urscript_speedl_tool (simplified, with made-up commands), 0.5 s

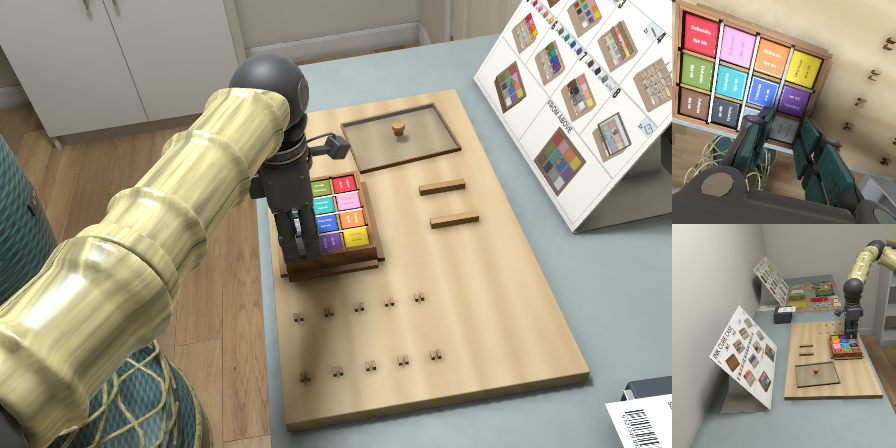R -112 619 593, 1 100 0, 14 0 -99, 38. Camera 691, -7 71 70, 99 10 0

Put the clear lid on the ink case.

speedl(in_tool([0.005, -0.004, -0.017, 0.00, 0.00, 0.00]), a=5)
rq_move(174)
